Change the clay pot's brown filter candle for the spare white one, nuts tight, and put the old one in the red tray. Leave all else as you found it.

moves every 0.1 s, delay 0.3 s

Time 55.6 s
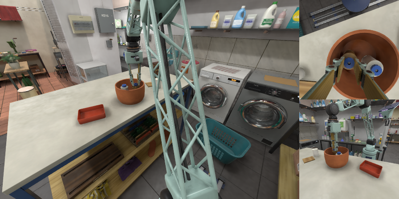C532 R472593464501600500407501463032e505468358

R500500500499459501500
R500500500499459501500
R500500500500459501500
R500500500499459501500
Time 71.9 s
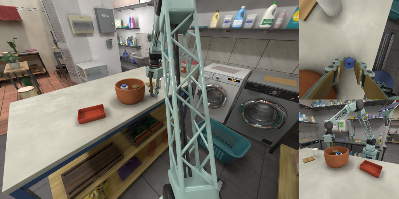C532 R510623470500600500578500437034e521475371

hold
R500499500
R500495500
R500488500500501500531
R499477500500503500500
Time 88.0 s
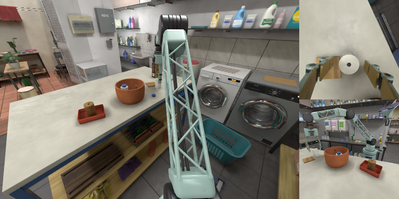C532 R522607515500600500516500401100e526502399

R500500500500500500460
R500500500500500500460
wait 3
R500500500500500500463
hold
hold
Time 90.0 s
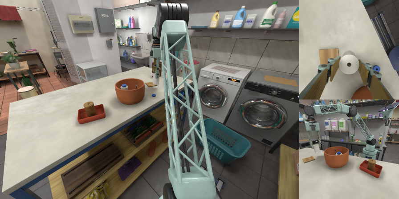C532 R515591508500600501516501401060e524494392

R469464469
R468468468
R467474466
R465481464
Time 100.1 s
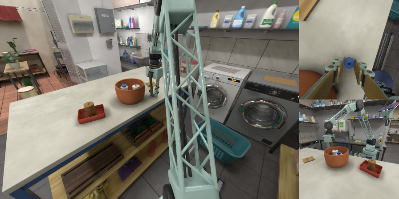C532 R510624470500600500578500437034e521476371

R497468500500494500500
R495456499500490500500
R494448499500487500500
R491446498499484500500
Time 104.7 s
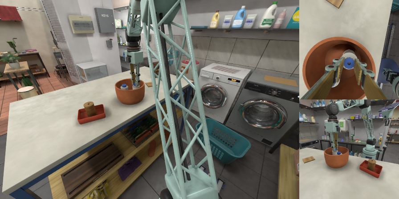C532 R472593464500600500565500424034e505468358

R500500500500541500500
R500500500500541500500
R500500500500541500500
R500500500500541500500
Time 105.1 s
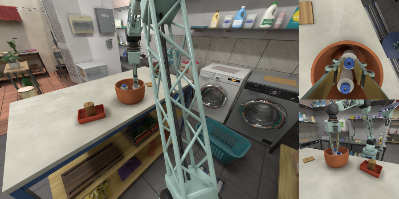C532 R472593464500600500509500400034e505468357

R500500500500541500500
R500500500500541500500
R500500500500541500500
R500500500500541500500
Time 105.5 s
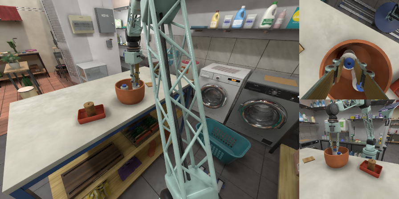C532 R472593464500600500450500413034e505468357

R500500500500541500500
R500500500499541500500
R500500500500541500500
R500500500500541500500
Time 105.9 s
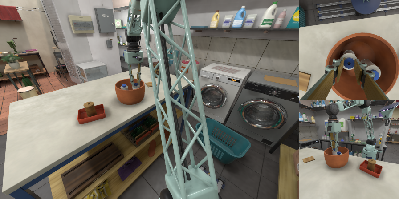C532 R472593464500600500410500457034e505468357

R500500500499541500500
R500500500500541500500
R500500500500541500500
R500500500499541500500
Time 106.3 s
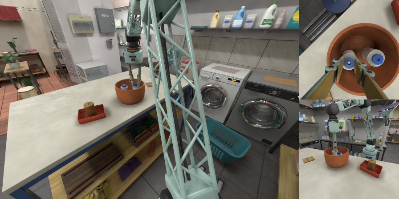C532 R473593464500600500401500517034e505468357

R500500500500541500500
R500500500500541500500
R499500500500542500500
R499500500500541500500
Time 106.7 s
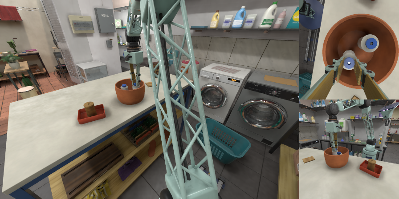C532 R473593464500600500429500570034e505468358

R500500500500541500500
R500500500500541500500
R500500500500541500500
R499500500500541500500
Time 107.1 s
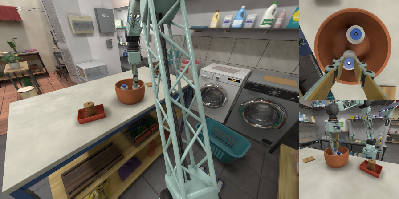C532 R472593464500600500482500598034e505468358

R499500500500541500500
R500500500500541500500
R500500500500541500500
R500500500500538500500
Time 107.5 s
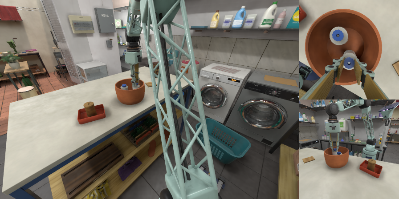C532 R473593464500600500542500591034e505468358

R499500500500524500500
R500500500500509500500
hold
hold
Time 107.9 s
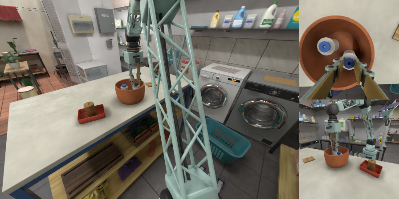C532 R473593464500600500585500552034e505468358

R500500500500501500512
hold
hold
hold
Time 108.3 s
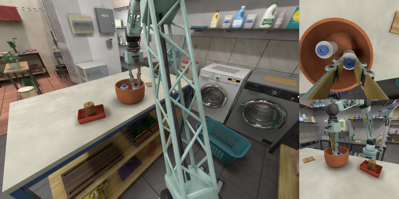C532 R473593464500600500589500545034e505468358

R500500500500497500500
R500500500500483500500
R500500500500468500500
R500500500500460500500
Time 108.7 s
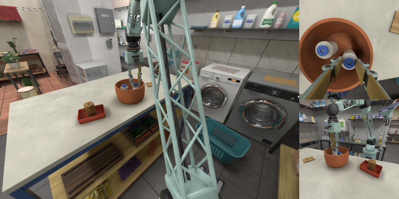C532 R473593464500600500589500545046e505468358

R500500500500458500500
R500500500500459500500
R500500500500459500500
R500500500500459500500
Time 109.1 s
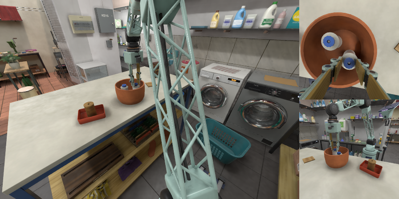C532 R473593464500600500560500580046e505468358

R500500500500459500500
R500500500500459500500
R500500500500459500500
R500500500500459500500
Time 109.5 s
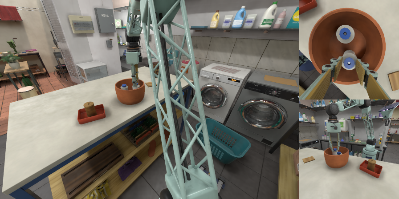C532 R473593464500600500503500600046e505468357

R500500500500459500500
R500500500500458500500
R500500500500459500500
R500500500500459500500
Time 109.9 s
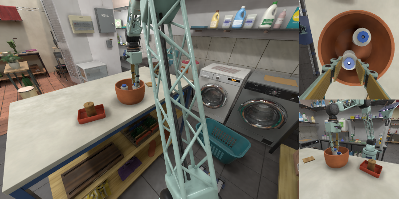C532 R472593464500600500445500584046e505468357

R500500500500459500500
R500500500500459500500
R500500500500459500500
R500500500500459500500
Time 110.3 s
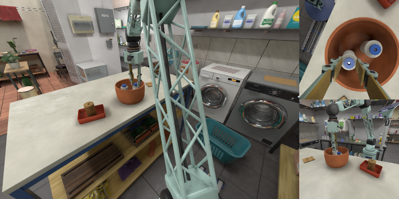C532 R472593464500600500407500537046e505468357

R500500500500459500500
R500500500500459500500
R500500500500459499500
R500500500500459499500
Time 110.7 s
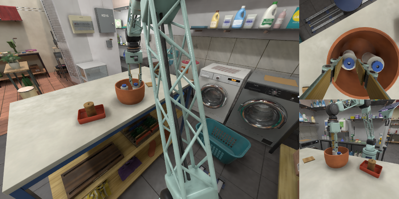C532 R472593464500600500403500477046e505468357

R500500500500459500500
R500500500500459500500
R500500500500459500500
R499500500500459500500
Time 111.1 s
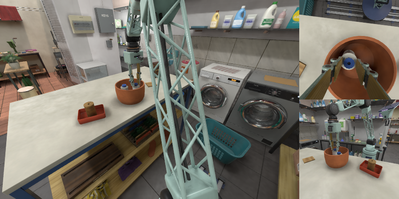C532 R472593464500600500434500425046e505468358

R500500500500459500500
R500500500500459500500
R500500500500459500500
R500500500500459500500
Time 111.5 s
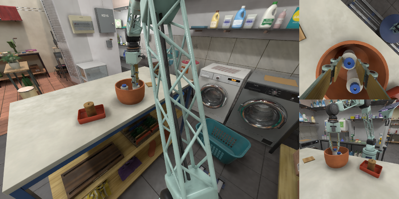C532 R472593464500600500488500401046e505468358

R500500500500459500500
R500500500500459500500
R500500500500459500500
R500500500500459500500
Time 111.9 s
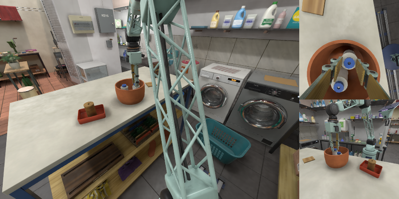C532 R472593464500600500548500412046e505468358

R500500500500459500500
R500500500500459500500
R500500500500460500500
R500500500500462500500
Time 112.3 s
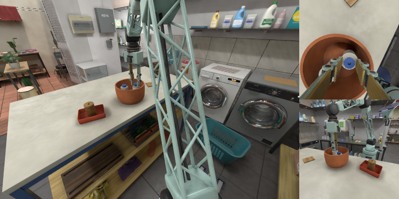C532 R472593464500600500589500455046e505468358

R500500500500476500500
R500500500500491500500
hold
R501500500500500500479
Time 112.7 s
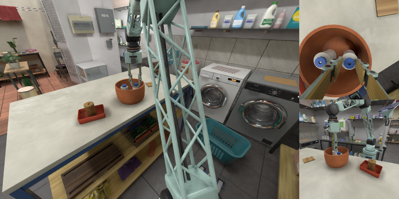C532 R472593464500600500599500510046e505468358

hold
R500500500
hold
hold
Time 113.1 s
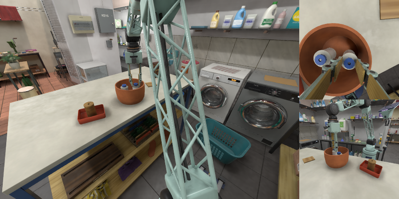C532 R473593464500600500599500513042e505468358

hold
R500500500500503500500
R500500500500517500500
R500500500500533500500
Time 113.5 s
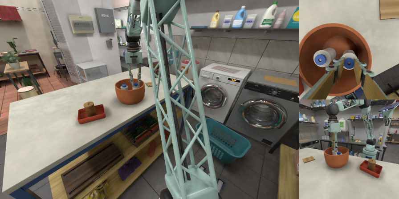C532 R472593464500600500599500513033e505468358

R500500500500540500500
R500500500500541500500
R500500500500541500500
R500500500500541500500
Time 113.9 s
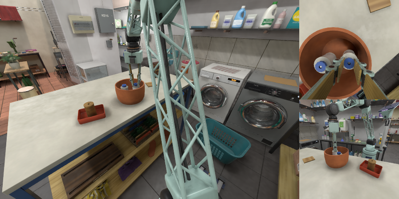C532 R473593464500600500598500481032e505468358

R500500500500541500500
R500500500500541500500
R500500500500542500500
R500500500500541500500
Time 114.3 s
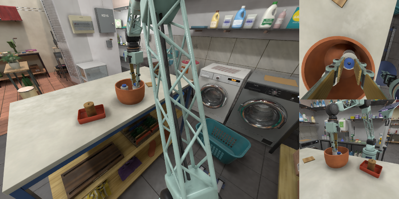C532 R473593464500600500570500429032e505468358

R500500500500541500500
R500500500500541500500
R500500500500541500500
R500500500500541500500
